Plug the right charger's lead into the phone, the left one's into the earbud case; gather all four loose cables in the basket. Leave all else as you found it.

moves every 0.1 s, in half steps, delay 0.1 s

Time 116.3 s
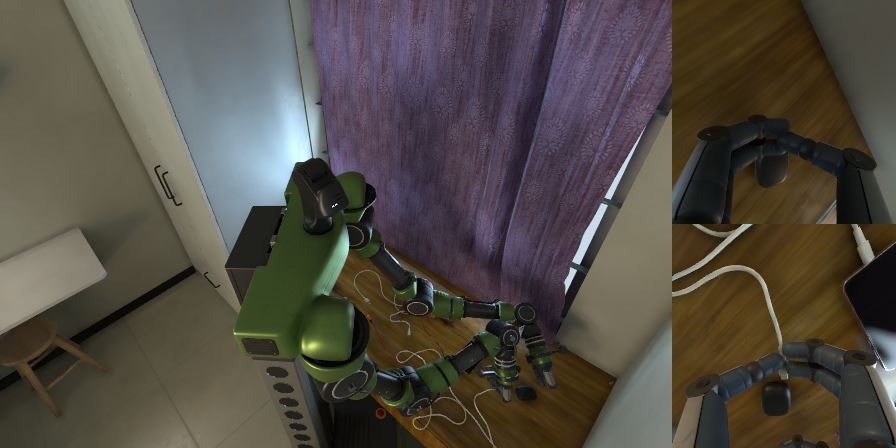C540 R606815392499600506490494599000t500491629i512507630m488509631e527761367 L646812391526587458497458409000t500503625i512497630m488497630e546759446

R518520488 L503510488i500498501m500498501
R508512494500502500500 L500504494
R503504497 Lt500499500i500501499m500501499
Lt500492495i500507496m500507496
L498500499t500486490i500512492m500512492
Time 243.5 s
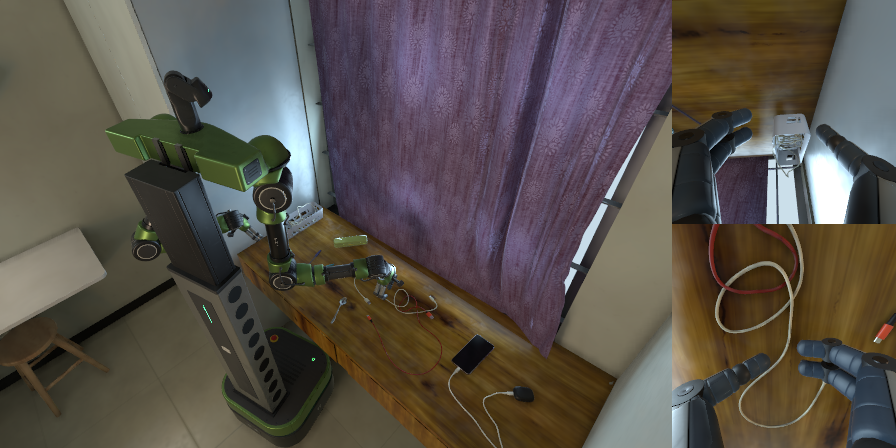C540 R525815498500600500437500422026t500478630i512521631m488521631e428751476 L374789580530589535439489579070t500544644i512457645m488457645e292732505

hold
hold
hold
R499500502
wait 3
R498508499498508501500t500503500i500497500m500497500
R498518499498518501500t500504498i500497499m500497499
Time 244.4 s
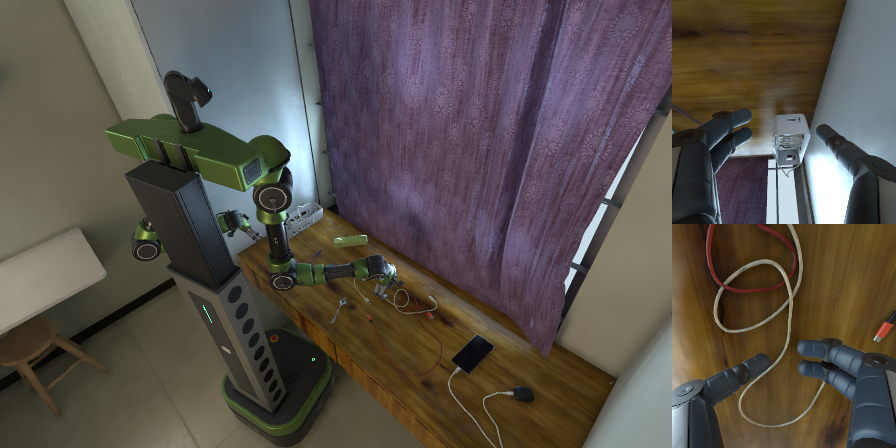C540 R525815499500600500437500423026t500478630i512521631m488521631e428751476 L374789580530589535439489579070t500544644i512457645m488457645e292732505

R498530501495528503500t500502500i500497500m500497500
R498538501495532503500t500505498i500496499m500496499
R498540501495526503500t500500501i500499500m500499500
R498534499498518501500
R500526500i500501500
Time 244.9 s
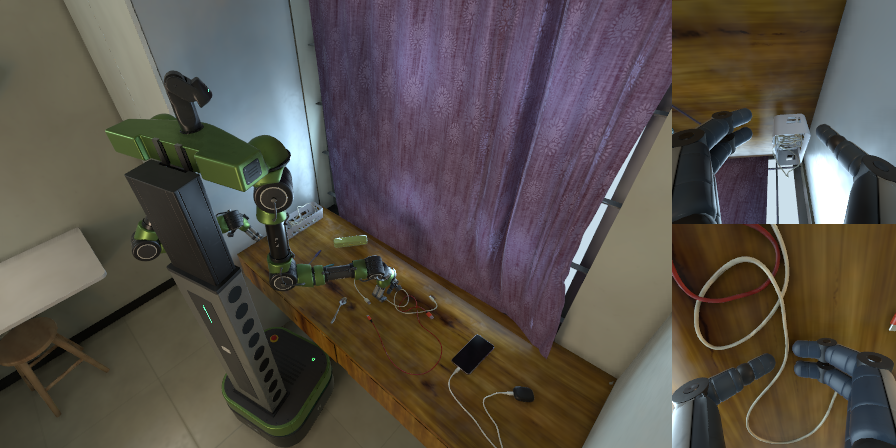C540 R524822499497600497424496435017t500482629i512517630m488517630e428751475 L374789580530589535439489579070t500544644i512457645m488457645e292732505

R501516498
hold
hold
R498504499
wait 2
Rt500503500i500496500m500496500
Rt500504500i500495500m500495500
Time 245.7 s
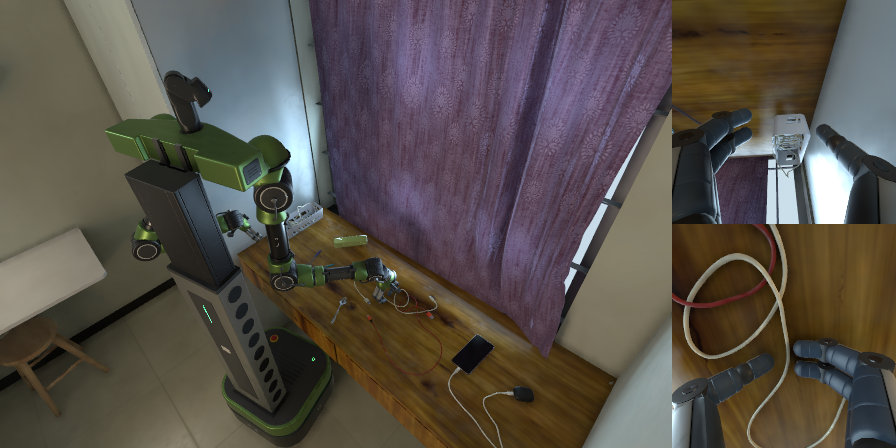C540 R524824499498600497422496437018t500482629i512518630m488517630e429752475 L374789580530589535439489579070t500544644i512457645m488457645e292732505

hold
Rt500504501i500495500m500495500
Rt500504501i500495500m500495500
Rt500504501i500495500m500495500
Rt500504501i500495500m500495500
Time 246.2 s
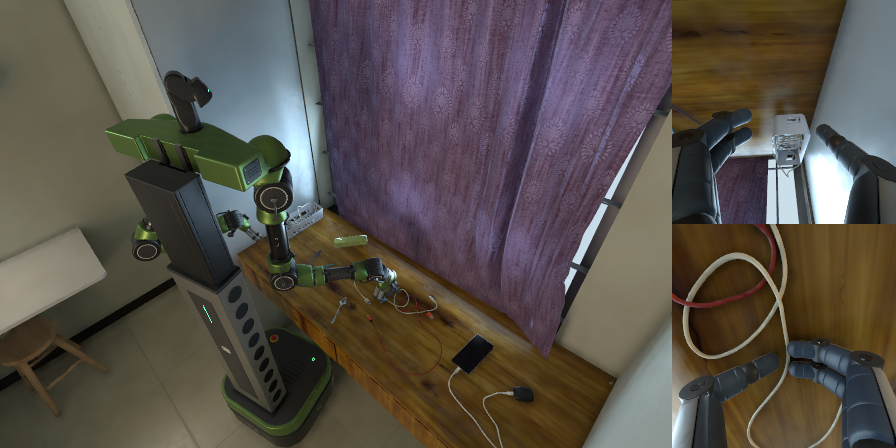C540 R524824499497600497422496437006t500488629i512511630m488511630e429752475 L374789580530589535439489579070t500544644i512457645m488457645e292732505

Rt500504500i500495500m500495500
Rt500504500i500495500m500495500
Rt500504500i500495500m500495500
Rt500504501i500495500m500495500
Rt500505501
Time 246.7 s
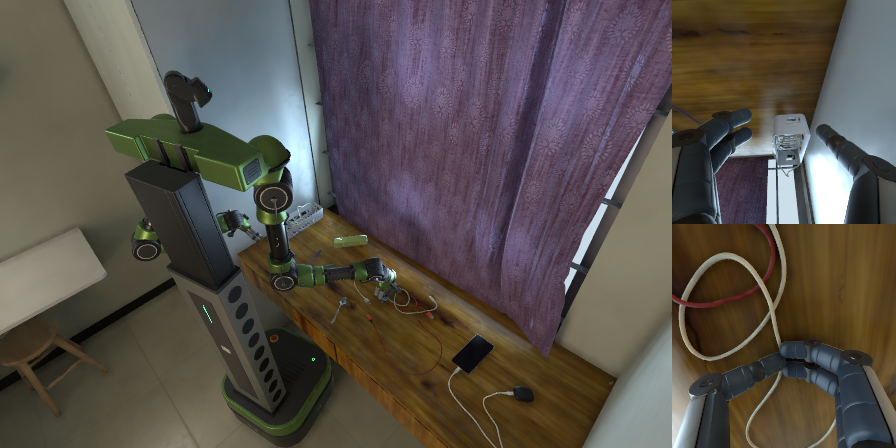C540 R524824499497600497422496437000t500493629i512504631m488504631e429752475 L374789580530589535439489579070t500544644i512457645m488457645e292732505

Rt500505500
Rt500506496i500495497m500494496
Rt500511492i500490494m500490494
R500494500t500514488i500487491m500487491
R498484499t500514489
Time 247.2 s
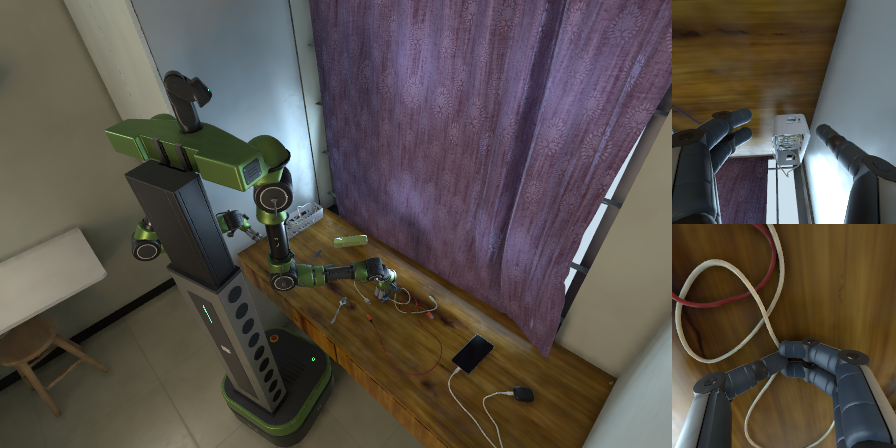C540 R524824499497600497422496437000t500495630i512503631m488503632e429752475 L374789580530589535439489579070t500544644i512457645m488457645e292732505

R498462499500498500500i500489493
R498434501502494501500t500513490
R497404505502490501500
R494380507504484501500
R491366510508478500500
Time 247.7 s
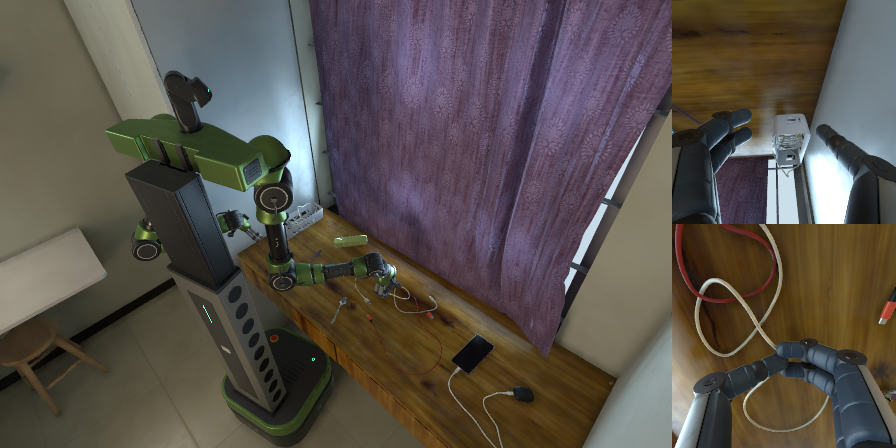C540 R524815499497600498424497435000t500495629i512502631m488502631e428751475 L374789580530589535439489579070t500544644i512457645m488457645e292732505

R489360511515470500500
R488358515521464497500
R487358519531460494500
R484358521535456493500
R484358523538454489500
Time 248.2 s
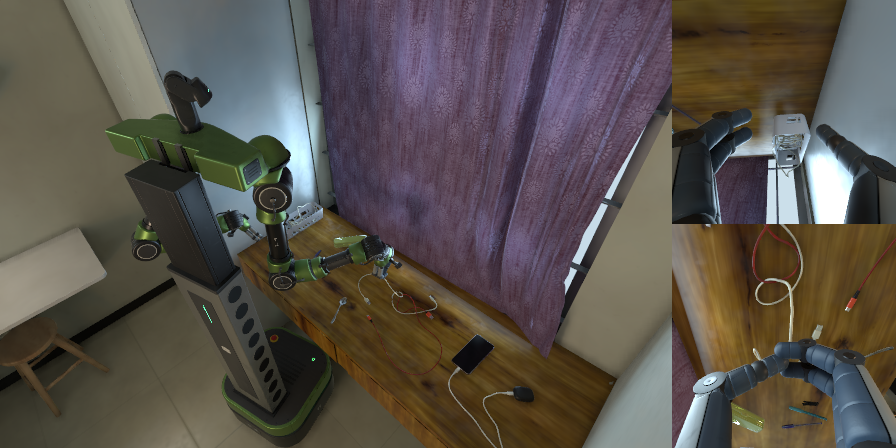C540 R522787502499600509439506421000t500496629i512500630m488502631e428751476 L374789580530589535439489579070t500544644i512457645m488457645e292732505

R481360526538452489500
R478362529538450487500
R477362533538450487500
R476364535539450485500
R475366539538450487500
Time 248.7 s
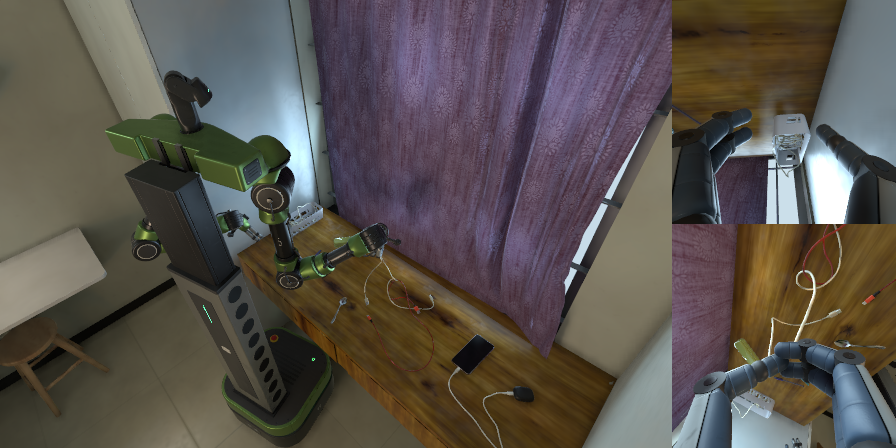C540 R518758509500594534469533411000t500496629i512500630m488502631e437752477 L374789580530589535439489579070t500544644i512457645m488457645e292732505

R473366540538450489500
R472368544535448493500
R471368548535448495500
R470370552534446497500
R467372555533448494500
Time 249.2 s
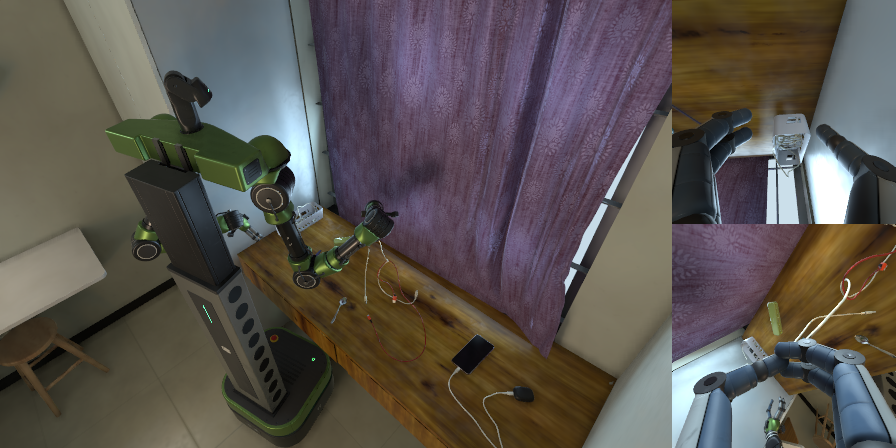C540 R513730518492583556504556417000t500496629i512500630m488502631e454751476 L374789580530589535439489579070t500544644i512457645m488457645e292732505

R466372557529448493500
R463374561523450490500
R461374562518450486500
R460376566515452483500
R461384562513454483500
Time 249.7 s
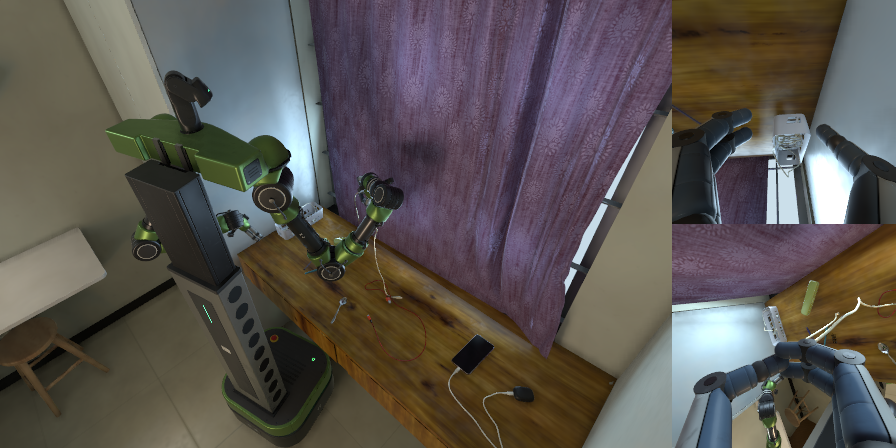C540 R506704530474573564535568436000t500496629i512500630m488502631e475744479 L374789580530589535439489579070t500544644i512457645m488457645e292732505

R464396557510458484500m500489493
R470416544509466488500
R477440531506476491500
R485462519505486495500
hold
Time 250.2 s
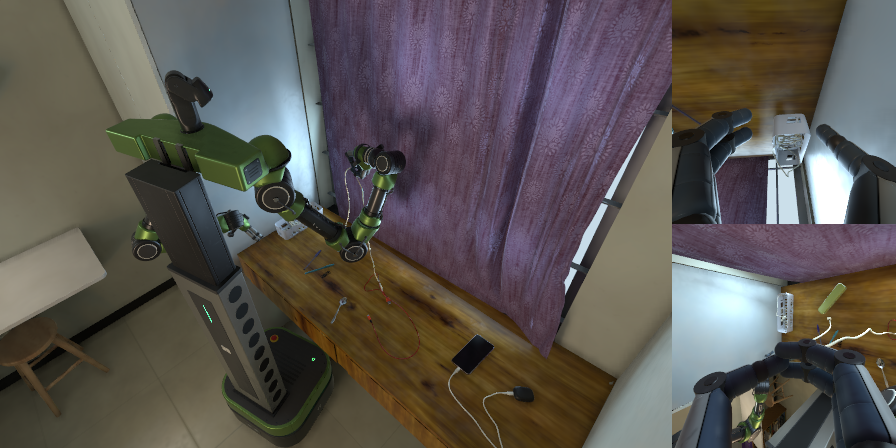C540 R499684541465572560558567454000t500496629i512500630m488501631e493733490 L374789580530589535439489579070t500544644i512457645m488457645e292732505

hold
hold
hold
hold
hold
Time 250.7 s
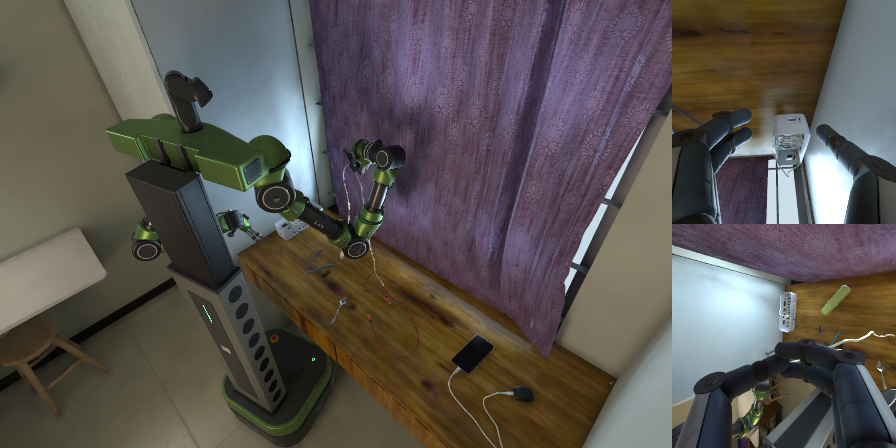C540 R498682542464571560560567456000t500496629i512500630m488502631e495732492 L374789580530589535439489579070t500544644i512457645m488457645e292732505

hold
R497498497
hold
hold
hold
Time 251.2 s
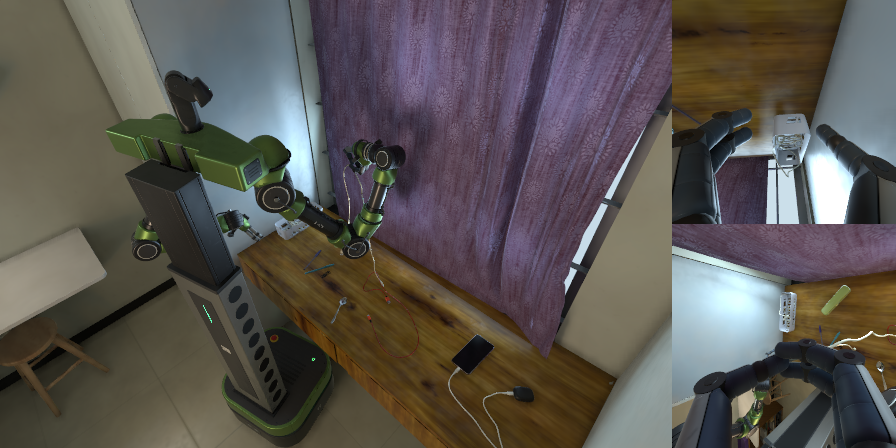C540 R498682542464571560560567456000t500496629i512500630m488502631e495732492 L374789580530589535439489579070t500544644i512457645m488457645e292732505

hold
hold
hold
hold
hold
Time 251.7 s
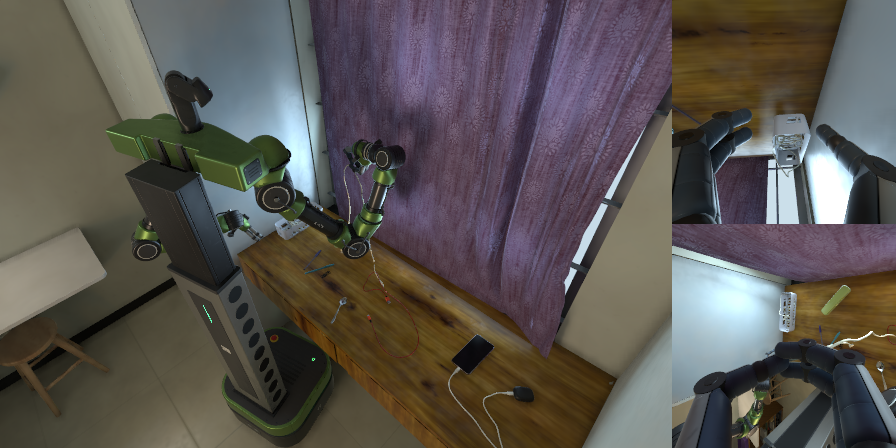C540 R498682542464571560560567456000t500496629i512500630m488502631e495732492 L374789580530589535439489579070t500544644i512457645m488457645e292732505

hold
hold
hold
hold
hold
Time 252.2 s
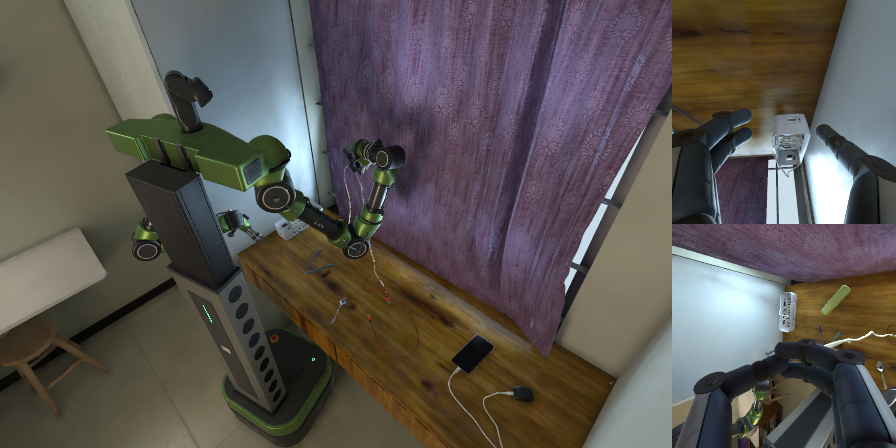C540 R498682542464571560560567456000t500496629i512500630m488502631e495732492 L374789580530589535439489579070t500544644i512457645m488457645e292732505

hold
hold
hold
hold
hold
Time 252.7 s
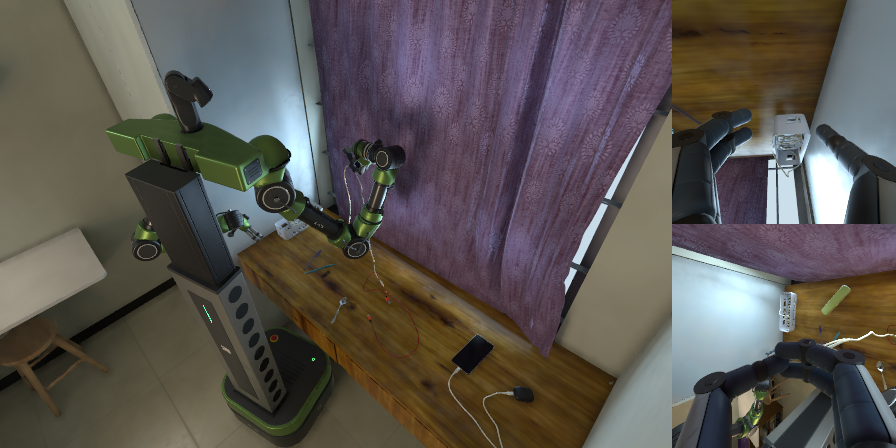C540 R498682542464571560560567456000t500496629i512500630m488501631e495732492 L374789580530589535439489579070t500544644i512457645m488457645e292732505

hold
hold
hold
hold
hold
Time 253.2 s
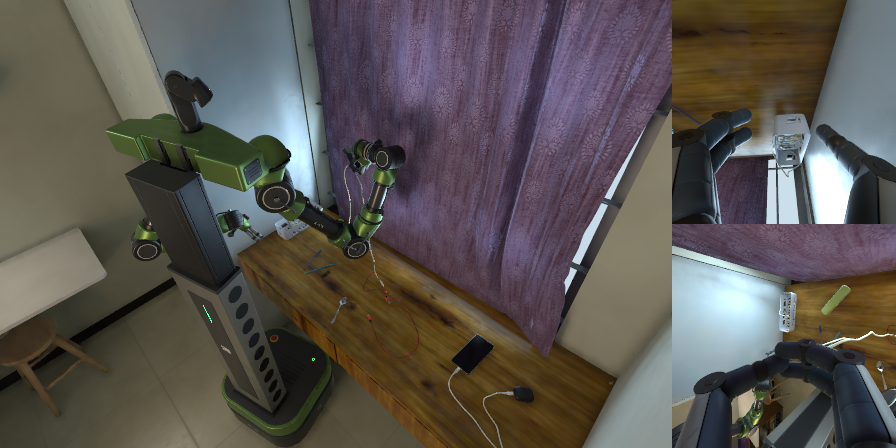C540 R498682542464571560560567456000t500496629i512500630m488501631e495732492 L374789580530589535439489579070t500544644i512457645m488457645e292732505

hold
hold
hold
hold
hold
